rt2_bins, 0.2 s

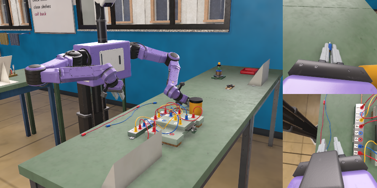R 320 -135 169, -21 56 -80, 93 36 0, 27. L 470 359 18, 18 78 -60, 98 -22 0, 12. Base. Camera 1364 -1105 605, -64 71 -29, 75 66 -3

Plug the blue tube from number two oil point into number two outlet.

0 128 128 128 128 128 128 181 128 128 133 123 126 133 255 128 128 128
